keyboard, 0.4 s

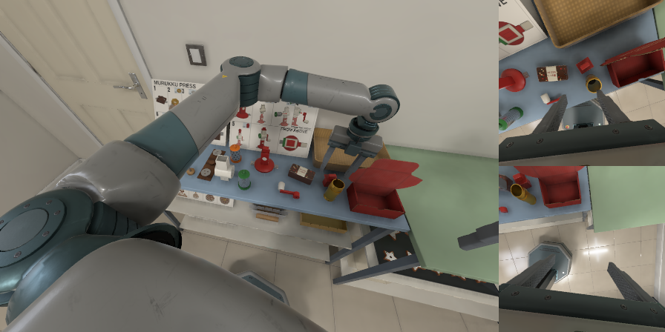R 496 356 63, 0 100 0, 88 0 -48, 128. L 304 470 370, -2 100 -1, 90 1 -44, 72. Base. Head 29 50. Camera 636, 0 77 64, 100 0 0

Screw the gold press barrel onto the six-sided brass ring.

L> d22 f28 s9 e3
